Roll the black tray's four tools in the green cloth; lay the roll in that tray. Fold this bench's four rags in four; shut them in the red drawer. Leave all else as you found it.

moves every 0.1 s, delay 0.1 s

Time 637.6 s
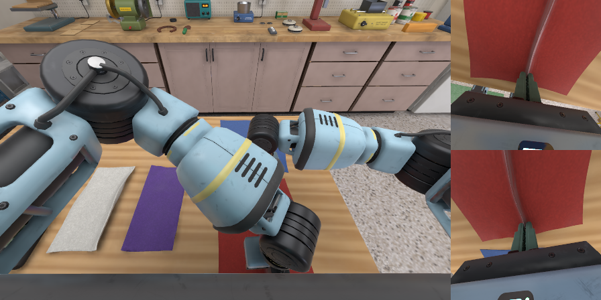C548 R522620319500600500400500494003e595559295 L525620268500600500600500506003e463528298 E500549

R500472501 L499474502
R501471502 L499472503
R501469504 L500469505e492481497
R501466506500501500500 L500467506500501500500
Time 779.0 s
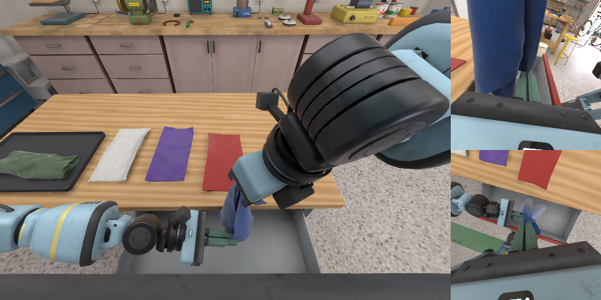C548 R511572284476596514586514548003e598533295 L508619280596529500500500400002e383578272 E500549

hold
hold
hold
hold
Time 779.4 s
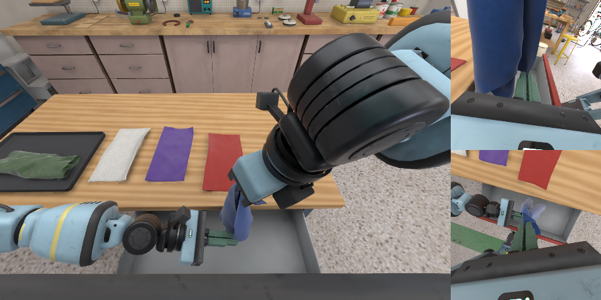C548 R511572284476596514586514548003e598533295 L508619280596529500500500400002e383578272 E500549

hold
hold
R502500501 L498496500500501502500
R505499502500501501500 L493492502500501505500
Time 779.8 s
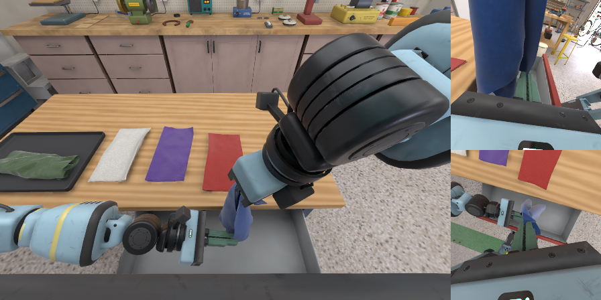C548 R511572284476596514586514548003e598533295 L508619280596529500500500400002e383576274 E500549

R508499503500503501500 L488490505500500509500
R510499504499504501500 L486489506499500511500
R511499505499504501500 L485487506499500513500
R512499505499504501500 L485484506500500513500
